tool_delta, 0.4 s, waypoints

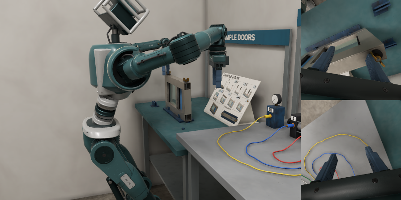R 268 214 1188, 0 100 0, 4 0 100, 64. L 98 270 2006, 1 100 0, 38 0 92, 70. Base. Camera 546, -1 22 97, 100 4 0

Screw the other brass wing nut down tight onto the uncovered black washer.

R501500500500500501500 L522528500500500499499 B500500500
